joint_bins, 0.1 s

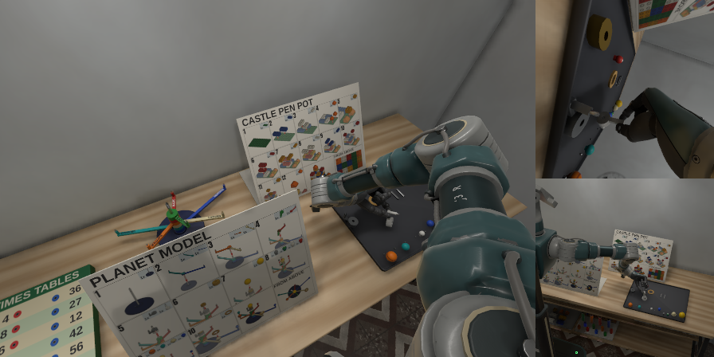R joints 74 53 -129 82 46 -101 81, 356 -522 63, -75 -53 -40, 58 -81 -1, 0, tips 16 36 125, 17 56 126, 6 45 65, -10 42 58, -22 41 52. Torso joints 746. Base. Head -24 50. Camera 124 -37 703, 59 -26 -77, -41 -91 0

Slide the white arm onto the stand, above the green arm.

128 127 129 127 129 129 128 0 128 128 128 128 128 128 128 128 128 128 128 128 128 128 128 128 128 128 128 128 128
